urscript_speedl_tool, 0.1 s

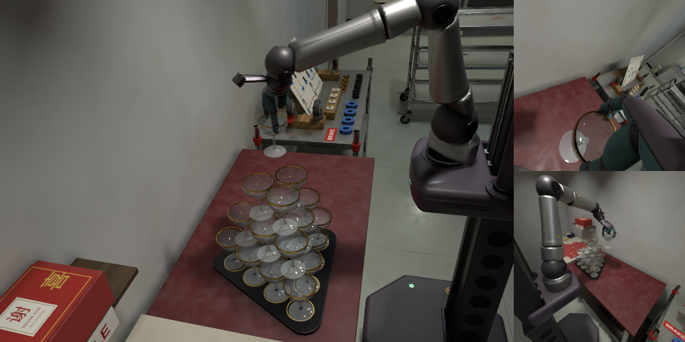R -8 552 1073, 0 100 1, -15 -1 99, 75, tips 15 1 125, 24 91 125, 6 91 125, -10 42 56, -22 42 51. Base. Camera 960, -5 56 83, 100 9 0

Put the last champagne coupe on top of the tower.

speedl(in_tool([0.033, -0.217, -0.106, 0.00, 0.00, 0.00]), a=5)
rq_move(94)
set_thumb([0.000, 0.000, 0.000])
set_index([0.000, 0.000, 0.000])
set_middle([0.000, 0.000, 0.000])
set_ring([0.000, 0.000, 0.000])
set_little([0.000, 0.000, 0.000])
set_base([0.000, 0.000, 0.00])
